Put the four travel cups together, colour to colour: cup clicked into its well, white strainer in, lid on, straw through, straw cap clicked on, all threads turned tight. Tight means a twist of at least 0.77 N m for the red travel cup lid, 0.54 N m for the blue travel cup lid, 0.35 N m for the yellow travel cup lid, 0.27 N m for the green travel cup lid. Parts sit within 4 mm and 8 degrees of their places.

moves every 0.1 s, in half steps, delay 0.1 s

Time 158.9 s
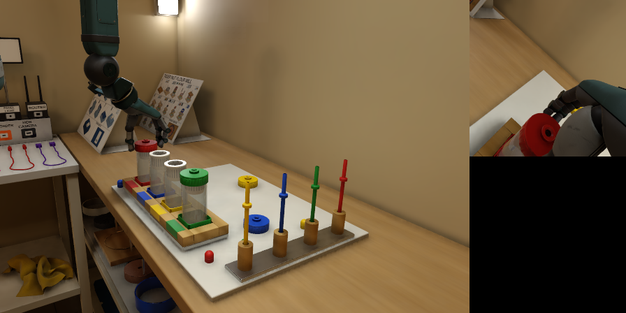C517 R440569489502600500564499577065t515507624i521587626m504587625e418428460

R486504503470410436500
R486506496481416426500
R485506494489428424500
R490504495495456449500
R496502499497484480500
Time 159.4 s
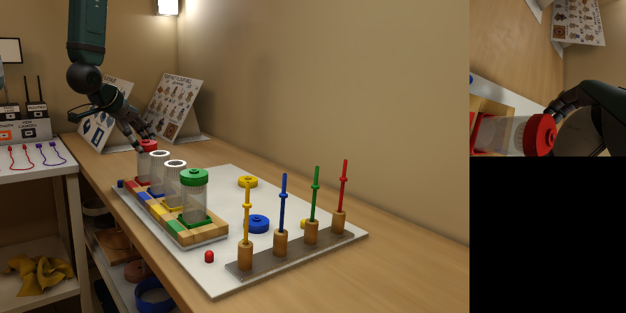C517 R439569489561580503496500600065t515507624i521587626m504587625e418438468

hold
R501500497500500500500
hold
Rt500505500i500496500m500495500
R500500500
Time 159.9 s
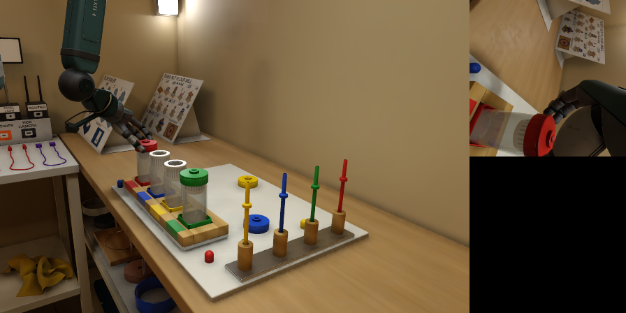C517 R439569488564577504493500600063t515508624i521586626m504586626e418438468

Rt500505500i500496500m500495500
R500500500501502502500t500504500i500496500m500495500
Rt500499500i500496500m500495500
Rt500501500i500500499m500499500
R500500500499502503500t500508499i500497499m501499499
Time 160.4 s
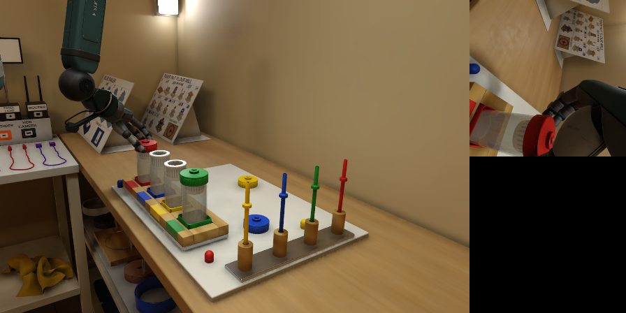C517 R439569488563578504493500600056t515510625i521581625m504580626e418438468

R501500502500504506500t501517498i500493499m501497499
R503498501501512515500t501520498i500489500m500494499
R509496501506536542500t501518498i500489499m500493499
R512496504510566568500t502519498i500487499m500491499
R514496504519584576500
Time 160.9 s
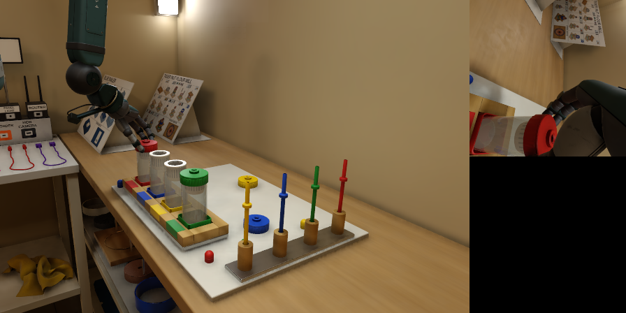C517 R439569489538592494519498598053t514513624i521581625m504581625e417431463

R513498500524588566500
R508500499518558540500t504519497
R502502499508524516500
hold
hold
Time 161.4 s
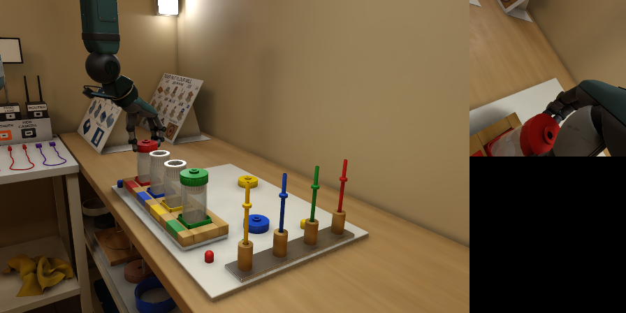C517 R440569489505600496558500581052t515513624i522580626m504580625e419428459

Rt502514498i499491499m500494499
Rt501505500i500497500m500498500
R498502501499496498500t500499500i500501500m500501500
R496502501496490495500t500497500i500503500m500503500
R494502502489468480500t500495500i500505500m500505500
R492502501482446466500t500494500i500506500m500506500
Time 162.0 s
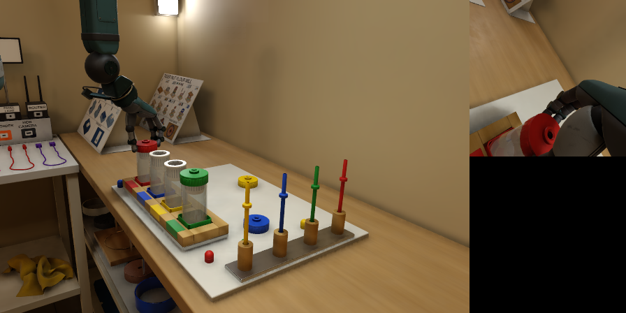C517 R440569489512599494550500587059t515510624i522583626m504584625e418429460

R489500499482436453500t500497500i499504500m500503500
R489502499485436448500i499501500
R489504498491440442500
R490506495495448442500
R494504496497468461500
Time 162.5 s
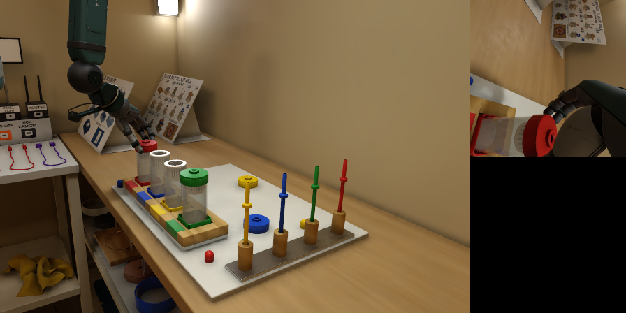C517 R439569489558581502498500600065t515507624i521587626m504587625e418436467

hold
hold
R499500498
Rt500505500i500496500m500495500
hold
Rt500505500m500495500
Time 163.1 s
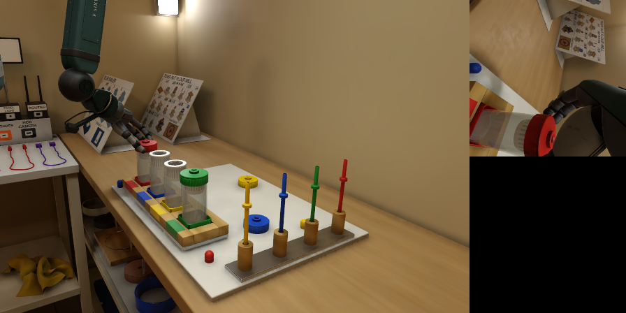C517 R439569488563577504493500600061t515509624i521585626m504584625e418439468

R500500500501502502500t500504500i500496500m500495500
Rt500504500i500496500m501500500
Rt500499500i500496500
R500500500501502502500t501507500m500497500
R500498500499502504500t502524497i500486498m500491499
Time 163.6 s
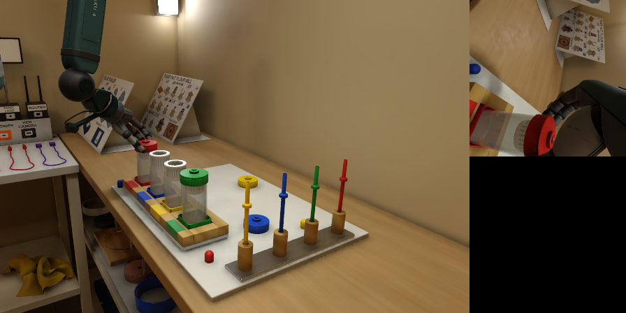C517 R439569488563578504494500600056t515511624i521581626m504582625e418438468

R503498501499506509500t503539490i499477495m500486497
R505498503501522527500t503541488i499474494m500485497
R508496504505542547500t503542487i499472493m500483496
R509496503508554556500
R509498503511556551500t505541487
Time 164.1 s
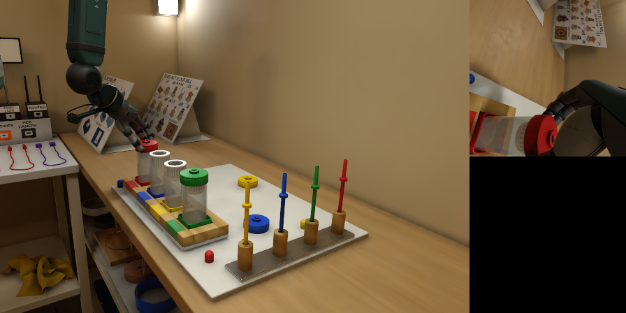C517 R439569489542591495515499599051t513514625i521580625m503581625e417431463

R505500503508538531500t506542486
hold
hold
hold
R500502500505520515500
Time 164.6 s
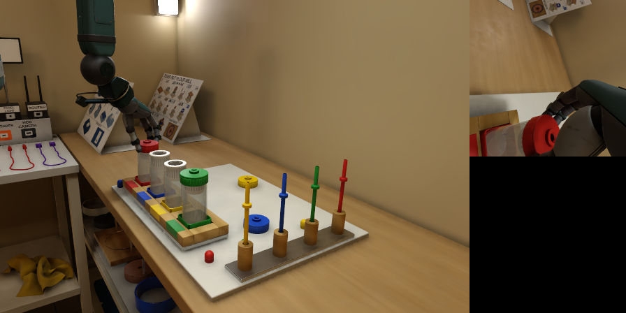C517 R440569489523597492536499593050t513514624i521579626m503580624e418429461

R502500499514542529500
R504500499520552533500t509542487
R505502496520550529500
R503502497513532519500t516542487m500482497
R501502497505514509500
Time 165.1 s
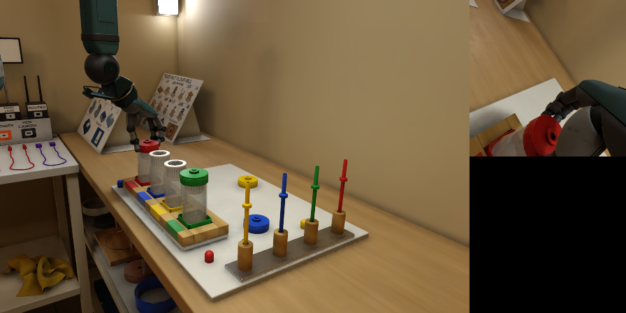C517 R440569489501600500565499576050t507515624i522578626m504581624e419429459

hold
Rt518542486
R499502498501506504500
R501502497510520509500
R503502495518536517500t519542486i497474493
